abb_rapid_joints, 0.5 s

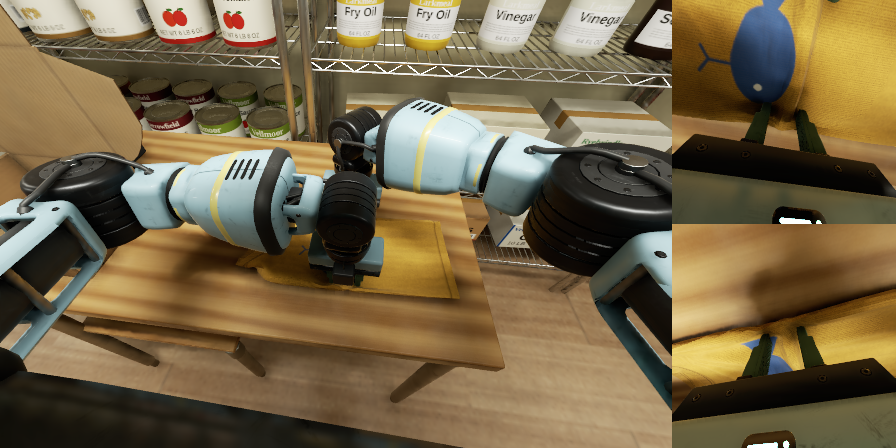R joints 120 -3 -102 55 -80 82 56, 574 33 817, -8 0 -100, 2 -100 0, 36. L joints 110 19 -90 109 74 -90 90, 441 26 815, 9 0 -100, 1 -100 0, 36. Torso joints 356. Base. Head 8 50. Camera 206 11 1253, 64 9 -77, 14 -99 0
T_ROB_R: MoveAbsJ [119.7,-2.8,-102.1,55.1,-79.5,82.2,55.8], vmax, fine, tool0;
T_ROB_R: g_MoveTo 36.1;
T_ROB_L: MoveAbsJ [109.8,19.3,-89.7,109.0,74.0,-90.1,90.0], vmax, fine, tool0;
T_ROB_L: g_MoveTo 35.7;
Set_torso [356.4];
Set_base [0.0,0.0,0.0];
Set_head [8.0,50.1];

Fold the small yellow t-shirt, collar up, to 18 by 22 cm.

T_ROB_R: MoveAbsJ [119.5,-2.8,-102.3,55.1,-79.7,81.8,55.8], vmax, fine, tool0;
T_ROB_R: g_MoveTo 28.1;
T_ROB_L: MoveAbsJ [109.5,19.2,-90.0,108.7,73.7,-90.0,90.1], vmax, fine, tool0;
T_ROB_L: g_MoveTo 28.7;
Set_base [0.1,0.1,0.0];
